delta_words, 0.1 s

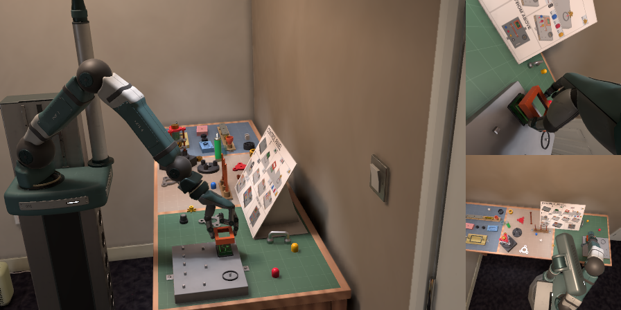R -59 776 1343, 6 94 -34, 98 0 17, 32, tips 15 15 124, 14 79 125, 6 45 63. Base. Camera 867, -1 36 93, 100 4 0

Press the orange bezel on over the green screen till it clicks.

R left 1 down 19 tipaway 0 close 15t503535490i505466490m500500500 B500500500
